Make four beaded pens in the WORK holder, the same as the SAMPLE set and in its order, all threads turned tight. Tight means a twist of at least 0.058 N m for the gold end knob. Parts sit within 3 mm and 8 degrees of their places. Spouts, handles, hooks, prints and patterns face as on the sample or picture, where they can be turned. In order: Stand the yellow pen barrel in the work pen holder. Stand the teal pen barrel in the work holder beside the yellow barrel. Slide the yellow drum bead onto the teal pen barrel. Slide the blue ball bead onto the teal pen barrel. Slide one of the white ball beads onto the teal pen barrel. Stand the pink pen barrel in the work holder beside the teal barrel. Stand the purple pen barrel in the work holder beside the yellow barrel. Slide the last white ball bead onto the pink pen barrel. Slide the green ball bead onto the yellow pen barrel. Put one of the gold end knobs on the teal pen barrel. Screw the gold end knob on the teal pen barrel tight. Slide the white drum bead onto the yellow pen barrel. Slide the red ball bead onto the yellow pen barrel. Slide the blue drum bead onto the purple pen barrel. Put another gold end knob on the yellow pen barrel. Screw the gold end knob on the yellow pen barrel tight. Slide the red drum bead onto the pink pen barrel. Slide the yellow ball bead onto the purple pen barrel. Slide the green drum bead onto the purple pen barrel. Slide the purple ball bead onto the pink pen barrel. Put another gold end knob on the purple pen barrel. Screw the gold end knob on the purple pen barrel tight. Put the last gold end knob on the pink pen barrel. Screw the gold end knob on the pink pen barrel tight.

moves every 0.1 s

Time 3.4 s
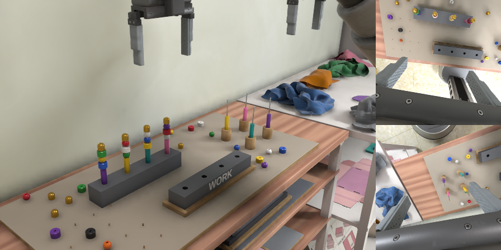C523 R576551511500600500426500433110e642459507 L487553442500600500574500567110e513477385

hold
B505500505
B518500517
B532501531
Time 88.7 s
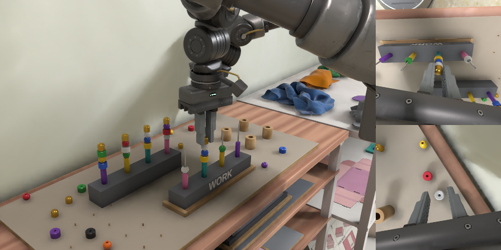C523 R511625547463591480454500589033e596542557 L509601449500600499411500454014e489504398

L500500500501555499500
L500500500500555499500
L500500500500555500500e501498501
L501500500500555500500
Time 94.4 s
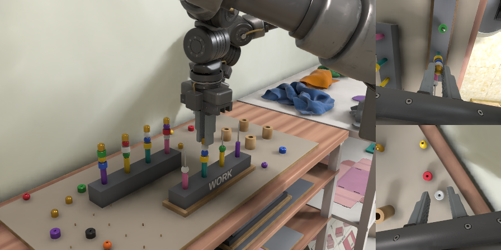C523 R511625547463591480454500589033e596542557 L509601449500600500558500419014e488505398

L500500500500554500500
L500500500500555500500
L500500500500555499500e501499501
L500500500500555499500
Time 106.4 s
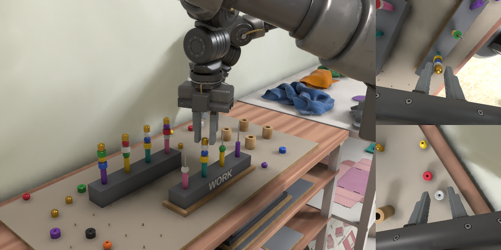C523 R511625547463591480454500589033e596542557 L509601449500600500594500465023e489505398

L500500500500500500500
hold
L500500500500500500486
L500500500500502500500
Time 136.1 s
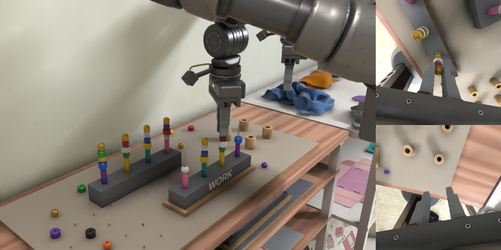C523 R571592518500600499526501597029e612500559 L520601461500600500495500600014e489511413

L500501500500551500500
L500501500500541500500
L500501500500522500500
hold
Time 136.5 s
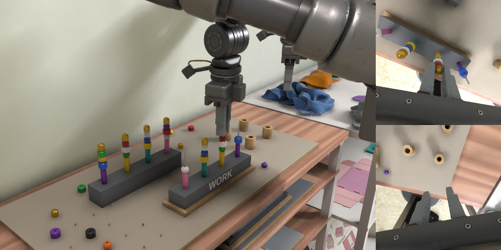C523 R571592518500600499526501597029e612500559 L520601461500600500550500587014e488511413

hold
L500501500500498500510e502494500
L500501500500494500509e504489501
L500500500500475500500e504490502
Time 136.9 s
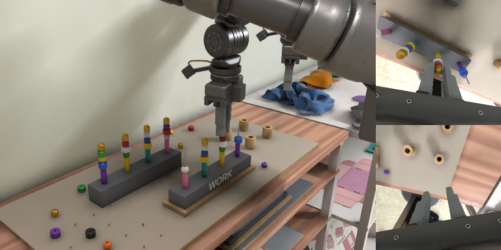C523 R571592518500600499526501597029e612501559 L520601461500600500548500588023e489509414

L500500500500456500500
L500500500500447500500
L500500500500446500500e500499499
L500500500500445500500
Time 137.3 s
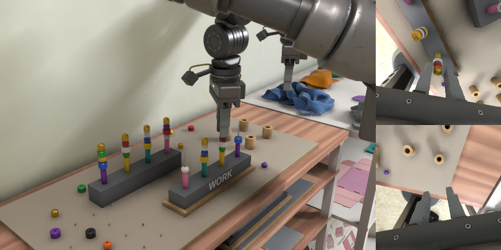C523 R571592518500600499526501597029e612500559 L520602461500600500478500598023e490508414

L500499500500445500500
L500499500500445500500
L500500500500445500500e500499500
L500501500500446500500
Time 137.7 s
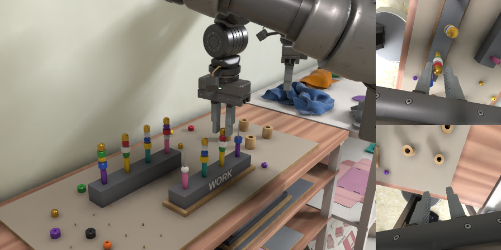C523 R571592518500600499526501597029e612500559 L520601461500600500414500551023e489509414

L500500500500445501500
L501500500500445500500
L501500500500445500500e500499500
L500500500500445500500
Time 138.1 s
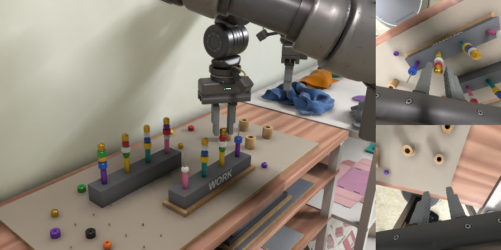C523 R571592518500600499526501597029e612500559 L520602461500600500404500473023e489509414

L500499500500445500500
L500500500500446500500
L500500500500445500500e501499500
L500500500500445500500
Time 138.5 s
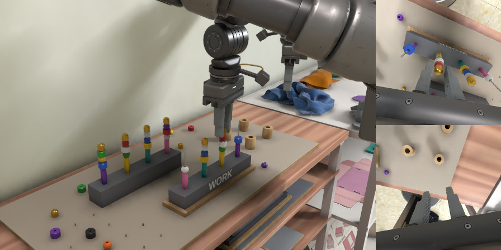C523 R571592518500600499526501597029e612500559 L520602461500600500453500412023e489510413

L500499500500445500500
L500500500500446500500
L500500500500445500500e500500501
L500500500500445500500
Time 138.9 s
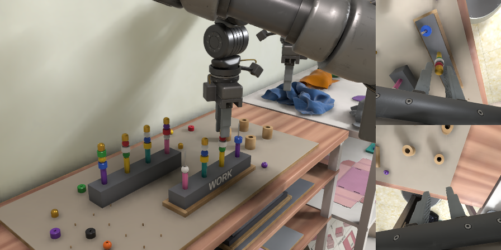C523 R571592518500600499526501597029e612500559 L520601461500600501532501405023e489510413

L500500500500445500500
L501500499499445500500e500500501
L501500500500445500500
L500500500500445500500
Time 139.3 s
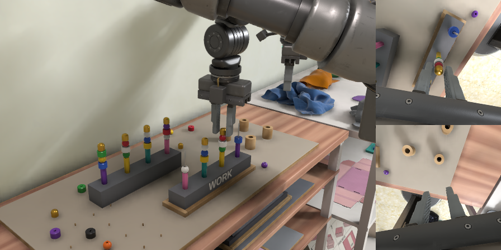C523 R571592518500600499526501597029e612500559 L520601461500600500591500458023e489510414

L500500500500445500500e502493500
L500500500500445499500e505487501
L500499500500450500500
L500499500500468500500
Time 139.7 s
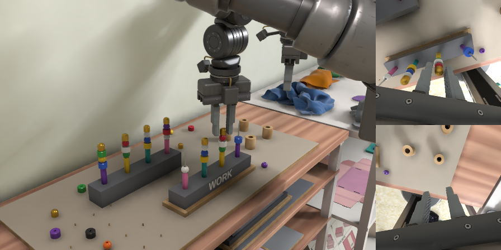C523 R571592518500600499526501597029e612500559 L520601461500600500594500535023e490508414

L500500500500488500500
L500500500500498500500
hold
hold
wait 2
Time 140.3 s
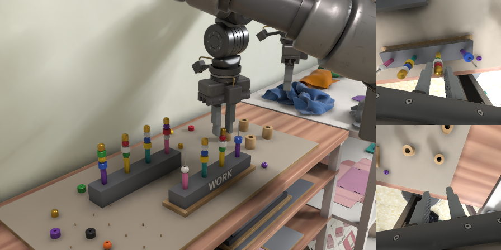C523 R571592518500600499526501597029e612500559 L520601461500600500589500545023e490508414

L500500499500503500486
L500500499500507500500
L500500499500518500500
L500500500500529500500
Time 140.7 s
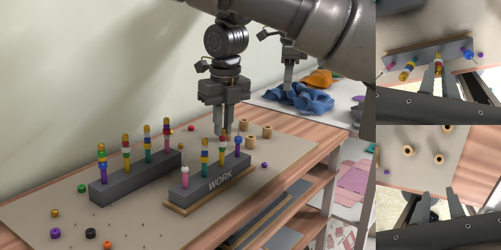C523 R571592518500600499526501597029e612500559 L520601461500600500595500532014e490508414

L500500500500541500500e501497500
L500500500500550500494
L500500500500554500500
L500500500500554500500e501498501
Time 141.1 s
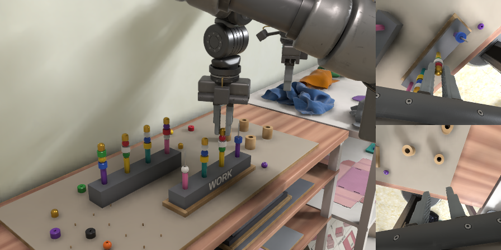C523 R571592518500600499526501597029e612500559 L520601461500600500594500465014e490508413

L500500500500555500500
L500500500500555501500
L500500500500556501500e501498501
L500500500500555500500
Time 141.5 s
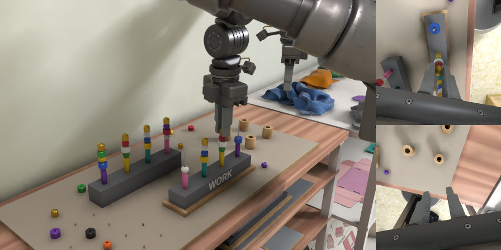C523 R571592518500600499526501597029e612500559 L520601461500600500538500408014e490507414

L500500500500555500500
L500500500500554500500e500498500
L500500500500555500500
L500500500500556500500
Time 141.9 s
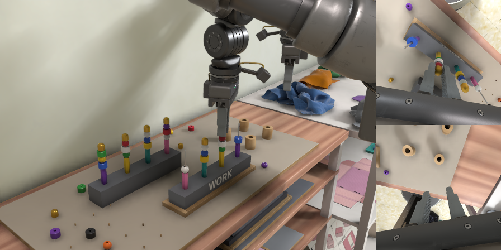C523 R571592518500600499526501597029e612500559 L520601461500600500460500408014e490506414

L500500500501556500500e501497499
L500500500501554500500
L500500500500555500500
L500500500500555500500
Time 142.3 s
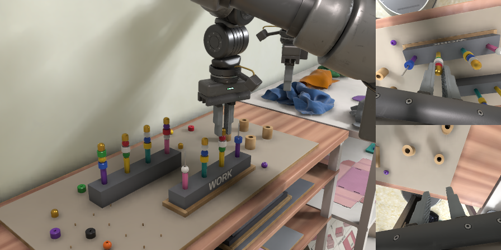C523 R571592518500600499526501597029e612500559 L520601461500600500405500467014e491506414

L500500500501555500500e501498499
L500500500501555500500
L500500500500555500500
L500500500500555500500
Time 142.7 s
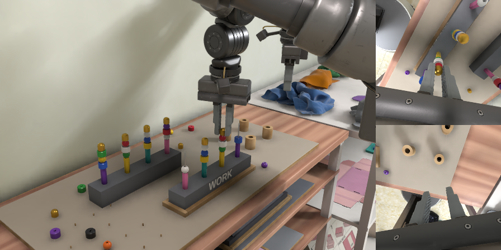C523 R571592518500600499526501597029e612500559 L520601461500600500411500546014e491505414

L500500501500556500500e501497500
L500500500500555500500
L500500500500554500500
L500500500500555500500e500498500
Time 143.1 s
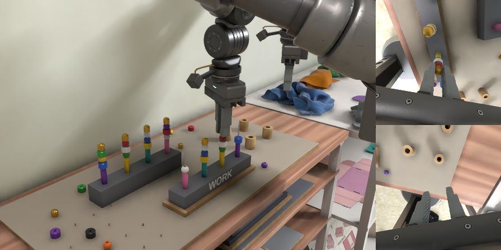C523 R571592518500600499526501597029e612500559 L520602461500600500472500596014e491505414

L500500500500555500500
L500499500500552500510
L500499500500537500500
hold
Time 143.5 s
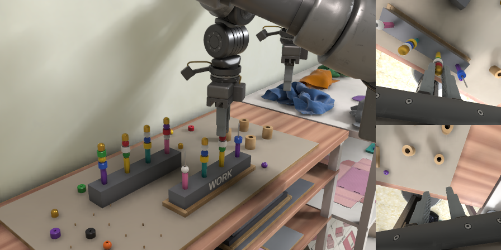C523 R571592518500600499526501597029e612500559 L520601461500600500542500591019e491505414

L500500500500485500500e501498500
L500500500500459500500
L500500500500448500500
L500500500500446500500e500501500
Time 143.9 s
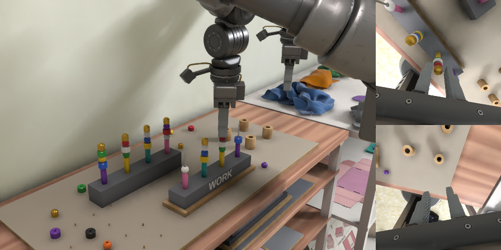C523 R571592518500600499526501597029e612500559 L520601461500600500498500600024e491505414

L500500500500446500500
L501500500500446500500
L501500500500445500500e500500501
L500500500500445500500
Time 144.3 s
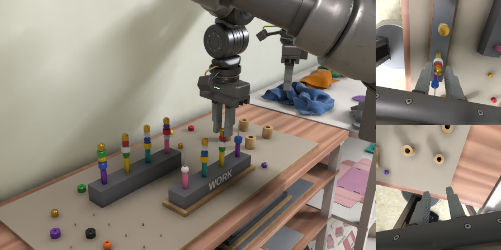C523 R571592518500600499526501597029e612500559 L520602461500600500426500568024e491505414

L500500500500446500500
L500500500500445500500e500501500
L500500500500445500500
L500499500500446500500
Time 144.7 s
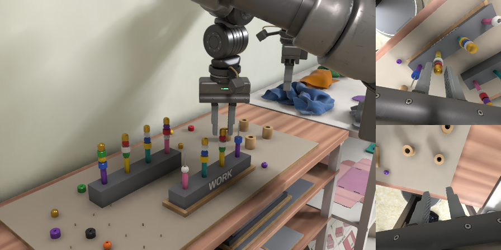C523 R571592518500600499526501597029e612500559 L520602461500600500400500493024e491506414

L500500500500446500500e500500500
L500500500500445500500
L501500500500446500500
L501500500500446500500
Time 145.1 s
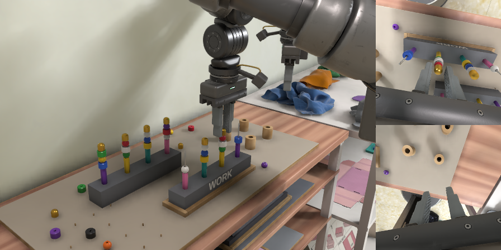C523 R571592518500600499526501597029e612500559 L520601461500600500435501424024e490506414

L500500500500445500500e501499501
L500500500500446500500
L500500500499445500500
L500500500499445500500
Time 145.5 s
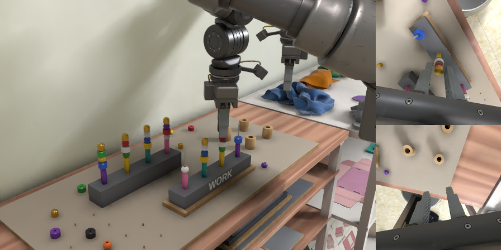C523 R571592518500600499526501597029e612500559 L520601461500600500510500401024e490507414

L500500500500445500500e500499499
L500500500500446500500
L500499499500446500500
L500499499500445500500
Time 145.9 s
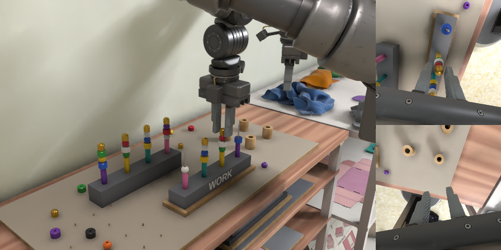C523 R571592518500600499526501597029e612500559 L520601461500600500579500439024e490507413

L500500500500445500500e500499500
L500500501500446500500
L501500501500446500500
L501500500500449500500
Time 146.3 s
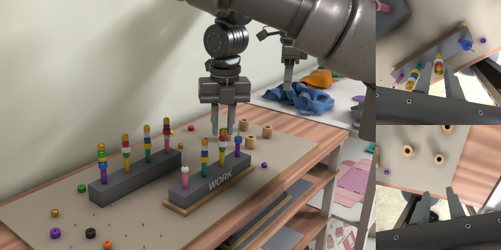C523 R571592518500600499526501597029e612500559 L520601461500600500599500515024e490508414

L500500499500468500500
L500500499500488500500
hold
hold
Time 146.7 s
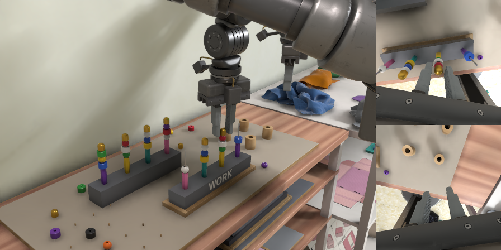C523 R571592518500600499526501597029e612500559 L520601461500600500591500543024e489508413

hold
hold
L500500500500503500485
L500500501500507500500e502496501
L500499501500518500500
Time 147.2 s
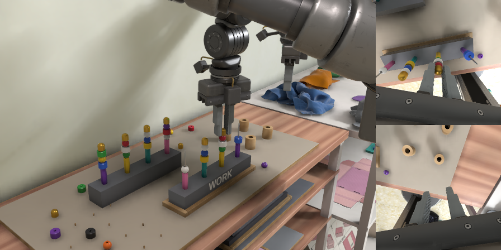C523 R571592518500600499526501597029e612500559 L520602461500600500593500538014e490508414

L500499500500529500500
L500500500500541500500
L500500500500550500494e501498501
L500500500500554500500
